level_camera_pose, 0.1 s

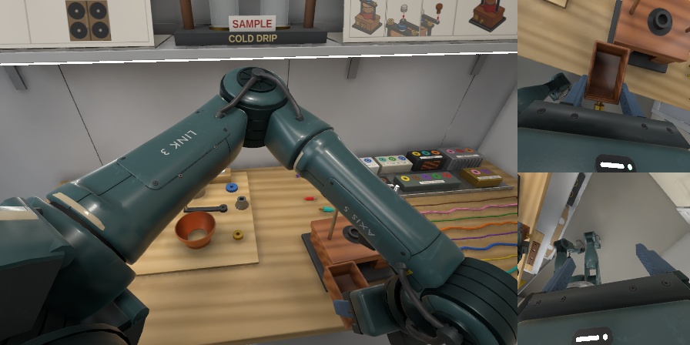R 394 178 -43, 0 100 0, 82 0 -57, 110. L 161 401 202, -12 88 45, 97 1 23, 55. Base. Head 35 35. Camera 1258, 0 58 82, 100 0 0
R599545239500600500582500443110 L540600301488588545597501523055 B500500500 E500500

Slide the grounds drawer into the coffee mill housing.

L547602303489588545598501522046
